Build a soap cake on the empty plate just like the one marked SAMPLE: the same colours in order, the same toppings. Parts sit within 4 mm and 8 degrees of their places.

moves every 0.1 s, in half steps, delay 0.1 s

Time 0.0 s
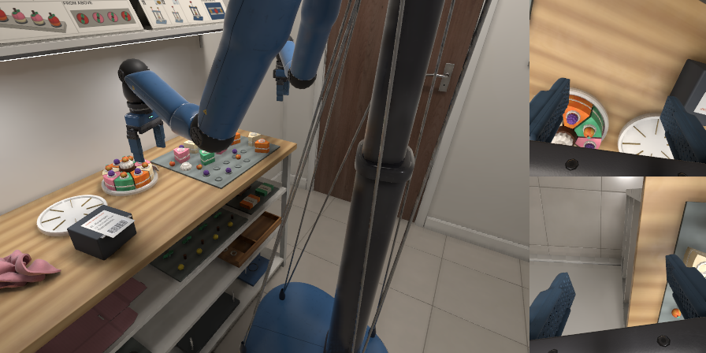C530 R522602608500600500468500405094e534559530 L415602461500600500468500405094e473562409

hold
R500500491503500501500 L500498496
R496502477510500501500 L501498490501500502500
R491504455515500503500 L502496478502500504500
R489504431518500504500 L501494468504500503500
R487506409521500505500 L500492459504500503500
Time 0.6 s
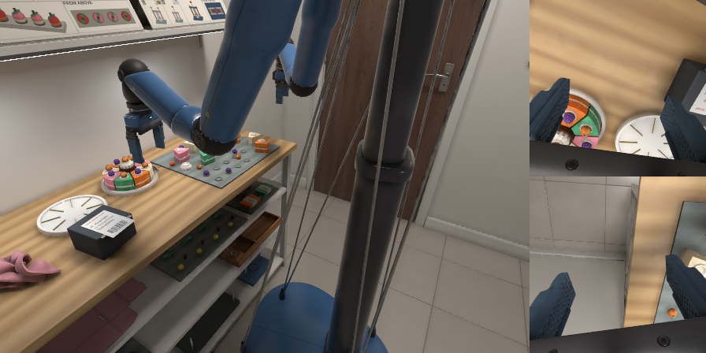C530 R521602601498600508468508406094e534563522 L415601458498600501468500405094e474563407

R484508395522500506500 L500492450502500504500
R483510386523500508500 L499492448503500505500
R482510384523500508500 L501492447503500505500
R483510386522500511500 L502492449503500505500
R488508420516498509500 L500490450503500505500
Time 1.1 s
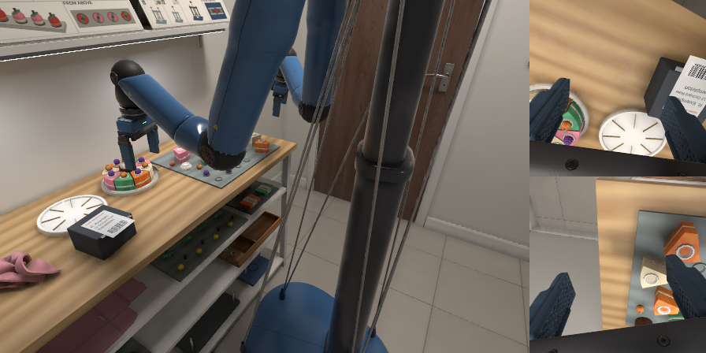C530 R516605571492595530467526409094e540574485 L415599444494600504468502405094e479567399

R495504466 L500492463
L501498486
L500502500498500501500
hold
hold
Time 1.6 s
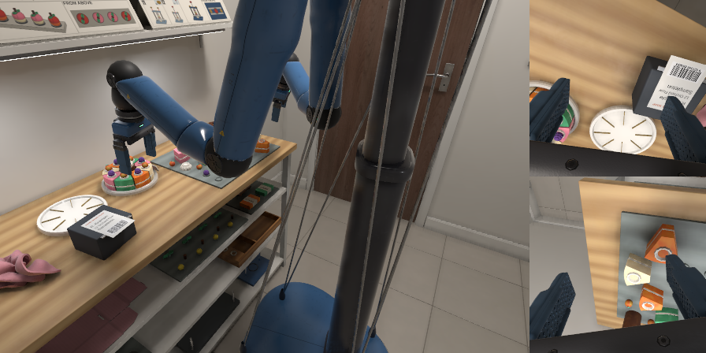C530 R515605564489593535467529410094e544573470 L415598438492600505468502405094e482569394

B500500498
L501498497 B500500492
B500500483
B501501475
B502501467
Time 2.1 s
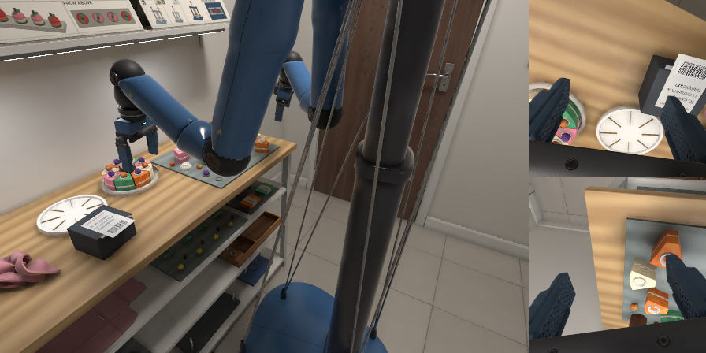C530 R520605565490593535463529412094e545573470 L416598442492600505464502407094e481569396

B502500459
B501500452
R500500500 B501501446
B502501440
B503501434
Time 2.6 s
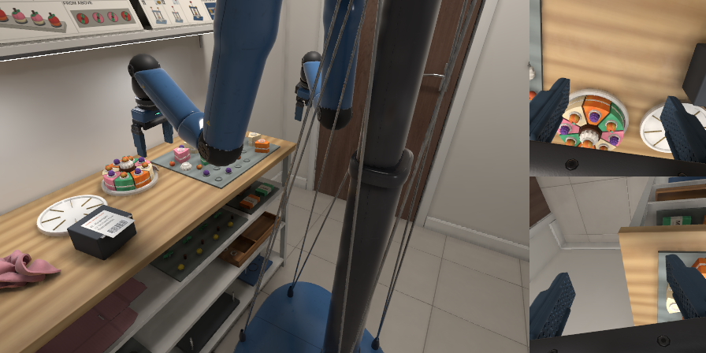C530 R545605567497593536448529420094e552573469 L420598465493600507448502414094e477569407

B502501430
B502501426
B503500423
B503500421
B503501420
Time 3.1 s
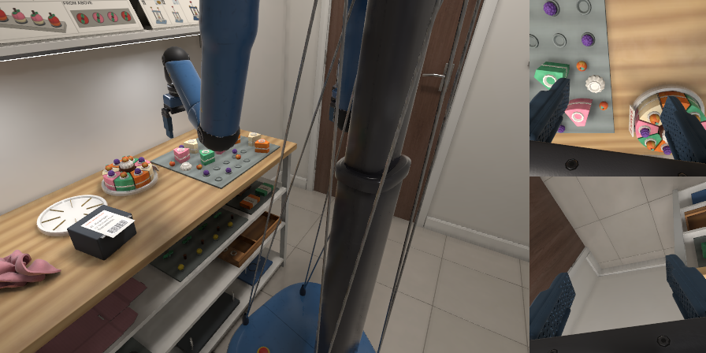C530 R583605561507593536428529437094e563573465 L435598498495600508426502432094e473569425

B503501418
B503501419
B502501421
B502501423
B502501426
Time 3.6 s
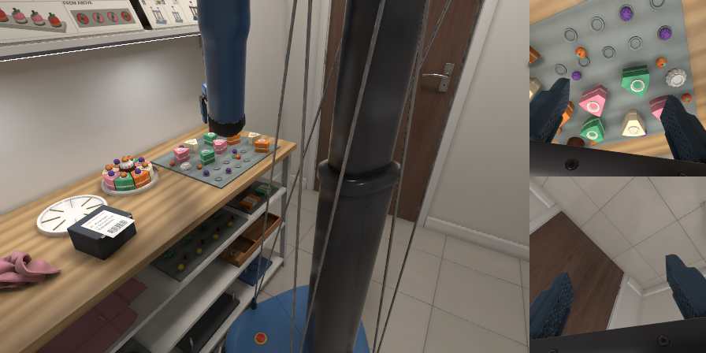C530 R622605542517593532412529462094e573573457 L461598527498600509409502458094e476569447

B503501430
B502500435
B502500440
L500500500 B502501446
B502501453
